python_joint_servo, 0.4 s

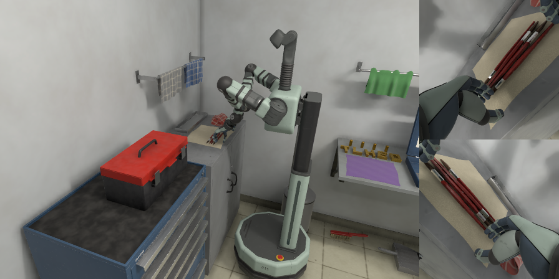R joints 113 32 45 138 59 45 10, 401 -173 930, -1 0 -100, 100 -4 -1, 34, tips 12 16 104, 18 62 105, 3 63 105, -10 63 102. L joints 115 -5 51 124 63 31 36, 407 28 931, 0 0 -100, -100 0 0, 34, tips 12 -16 104, 17 -63 106, 3 -62 106, -10 -63 102. Torso joints 797. Base. Camera -88 1589 1734, 31 -85 -44, -94 -35 2
right.servo_j([1.976, 0.557, 0.782, 2.402, 1.035, 0.782, 0.170])
right.gripper.move(0.034)
right.move_thumb(0.012, 0.016, 0.104)
right.move_index(0.018, 0.062, 0.105)
right.move_middle(0.003, 0.063, 0.105)
right.move_ring(-0.010, 0.063, 0.102)
left.servo_j([2.013, -0.082, 0.890, 2.170, 1.107, 0.534, 0.624])
left.gripper.move(0.034)
left.move_thumb(0.012, -0.016, 0.104)
left.move_index(0.017, -0.063, 0.106)
left.move_middle(0.003, -0.062, 0.106)
left.move_ring(-0.010, -0.063, 0.102)
torso.move(0.797)
base.move(0.000, 0.000, 0.000)

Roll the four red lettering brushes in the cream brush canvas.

right.servo_j([1.923, 0.563, 0.784, 2.381, 1.027, 0.823, 0.146])
right.move_index(0.018, 0.063, 0.105)
right.move_middle(0.003, 0.062, 0.105)
left.servo_j([1.979, -0.103, 0.867, 2.157, 1.106, 0.565, 0.640])
left.move_thumb(0.012, -0.016, 0.105)
left.move_ring(-0.010, -0.064, 0.102)
